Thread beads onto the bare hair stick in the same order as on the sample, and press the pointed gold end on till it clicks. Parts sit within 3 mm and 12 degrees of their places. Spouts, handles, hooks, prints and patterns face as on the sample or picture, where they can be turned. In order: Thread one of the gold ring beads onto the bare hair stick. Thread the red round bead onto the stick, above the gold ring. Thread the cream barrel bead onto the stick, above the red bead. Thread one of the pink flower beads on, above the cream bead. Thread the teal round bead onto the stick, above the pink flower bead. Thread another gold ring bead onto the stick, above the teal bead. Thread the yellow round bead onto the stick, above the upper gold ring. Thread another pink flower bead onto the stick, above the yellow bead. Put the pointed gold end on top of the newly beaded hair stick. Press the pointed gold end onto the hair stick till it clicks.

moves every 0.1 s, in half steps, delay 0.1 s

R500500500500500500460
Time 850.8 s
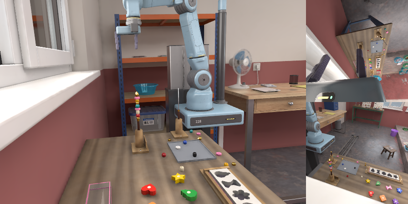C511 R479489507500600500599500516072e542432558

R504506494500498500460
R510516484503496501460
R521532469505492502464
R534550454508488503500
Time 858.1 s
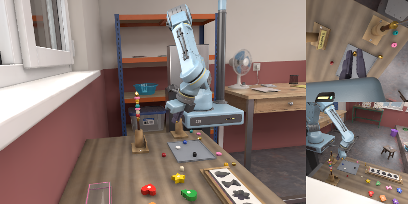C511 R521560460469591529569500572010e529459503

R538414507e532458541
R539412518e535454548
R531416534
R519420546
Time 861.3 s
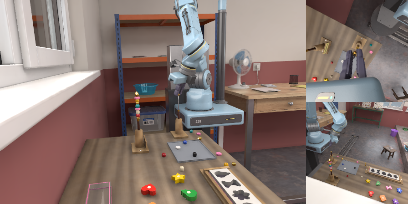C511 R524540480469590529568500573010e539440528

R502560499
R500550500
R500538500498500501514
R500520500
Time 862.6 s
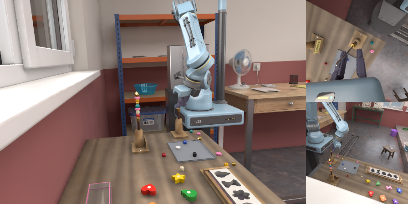C511 R529550476468591528568501574024e536446518

R501494405500492500500
R483510400500492500500
R470522404500490500500e478556437
R457534410499490498500
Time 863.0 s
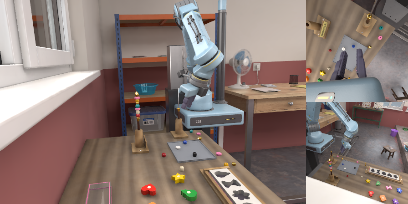C511 R531548456467591527564500577024e536453507

R449542416497490499500
R444550424498488501500
R443560432500488500500
R447570445500492500500
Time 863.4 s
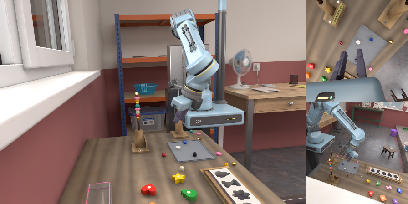C511 R521556437466591524557500582024e531467494

R453574460499494503500
R465560476498494501500
R479542492
R489520500498498501500
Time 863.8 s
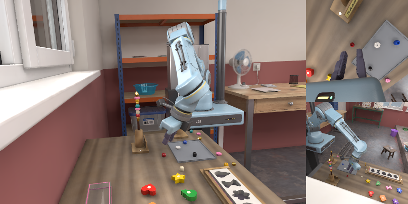C511 R511571428464591523553499585024e527481485

R498510501
R500504500
hold
hold
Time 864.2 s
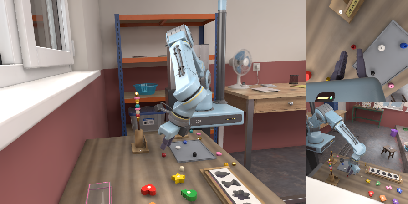C511 R510574428464591522552500585024e527483485

hold
hold
R496510502
R492522501e488514497
R490530502e485520496
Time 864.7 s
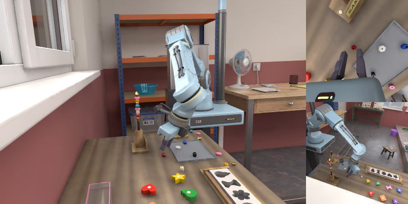C511 R509575428464591522552500585024e526483485

R490530502
R493526503
R495520502
R496510502
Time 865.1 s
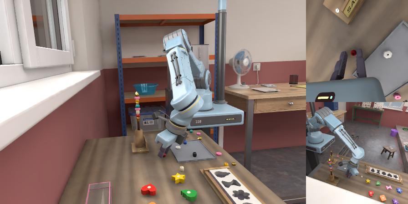C511 R507582429464591522552500585024e524487483

hold
hold
R500500500500500500476
hold
hold
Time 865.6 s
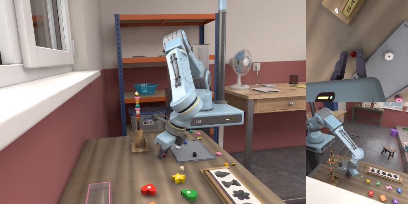C511 R507582429464591522552500585023e523488483

hold
hold
hold
hold
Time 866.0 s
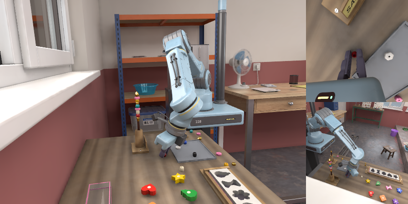C511 R507582429464591522552500585013e523488483

hold
R506484499
R512466503
R525442511
